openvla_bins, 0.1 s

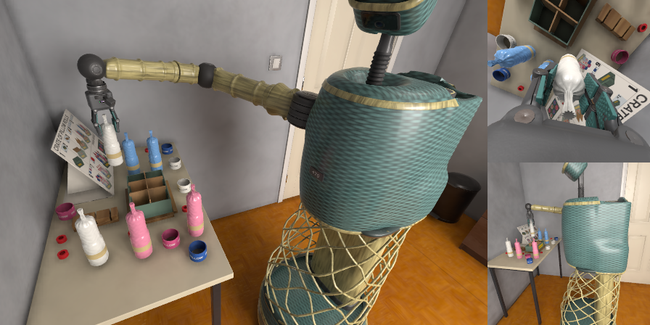R -540 -136 996, -6 84 54, -79 29 -55, 49. Base. Camera 737, 5 -84 -54

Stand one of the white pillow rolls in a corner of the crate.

144 134 120 128 137 133 90 128 128 128
